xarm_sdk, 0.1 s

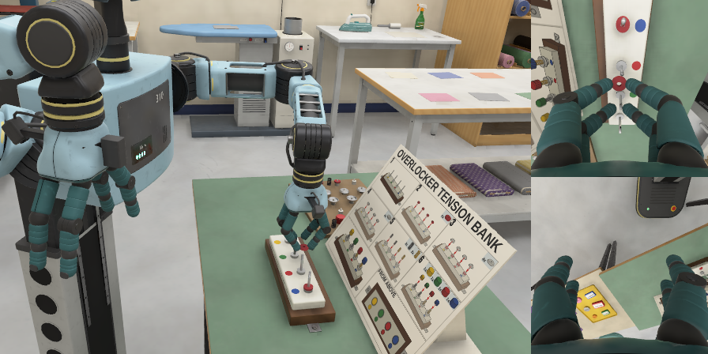R 260 -399 348, 0 0 -100, 0 100 0, 112, tips 19 -66 131, 19 66 131, -19 66 131, -19 -66 131. L 438 35 109, -1 0 -100, -89 -46 0, 14, tips 19 15 131, 19 -16 131, -19 -12 129, -19 12 129. Base. Camera 578 -807 660, -23 87 -44, 96 28 5
right.set_servo_cartesian([259.8, -398.5, 347.9, 179.9, -0.1, -180.0])
right.set_gripper_position(850)
right.move_thumb(18.6, -65.8, 131.2)
right.move_index(18.6, 65.7, 131.2)
right.move_middle(-18.6, 65.7, 131.2)
right.move_ring(-18.6, -65.7, 131.2)
left.set_servo_cartesian([437.8, 35.4, 108.6, 179.8, 0.4, -62.7])
left.set_gripper_position(108)
left.move_thumb(18.6, 14.6, 131.1)
left.move_index(18.6, -15.7, 130.6)
left.move_middle(-18.6, -11.5, 129.3)
left.move_ring(-18.6, 11.9, 129.5)
base.move(0.0, 0.0, 0.0)

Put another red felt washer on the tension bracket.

right.set_servo_cartesian([259.8, -398.2, 347.9, 179.9, 0.0, -179.9])
left.set_servo_cartesian([437.9, 26.3, 106.6, 180.0, -0.2, -63.3])
left.set_gripper_position(0)
left.move_thumb(18.6, 12.4, 129.5)
left.move_index(18.6, -11.3, 129.3)
left.move_middle(-18.6, -11.7, 129.4)
left.move_ring(-18.6, 11.6, 129.4)
base.move(-0.1, 0.0, 0.0)
